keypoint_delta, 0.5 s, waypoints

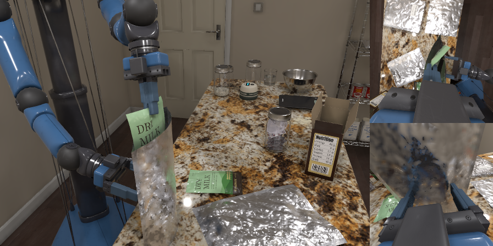R -130 517 672, 93 21 -30, -31 0 -95, 94. L -86 289 645, 8 91 -40, -93 21 31, 2. Camera 1601, -1 45 89, 100 3 0

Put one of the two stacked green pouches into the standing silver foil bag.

R500500500 L500546496501495492493497494
